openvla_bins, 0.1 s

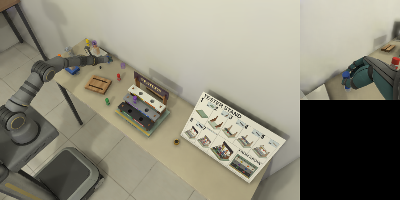R -292 -289 1544, 12 -26 96, 99 13 -8, 15, tips 13 27 105, 19 55 105, 3 53 103. Base. Camera 1171, 0 -56 -83

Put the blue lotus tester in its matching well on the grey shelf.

128 128 128 128 128 128 2 128 128 128 128 128 128 128 128 128 128 128 128
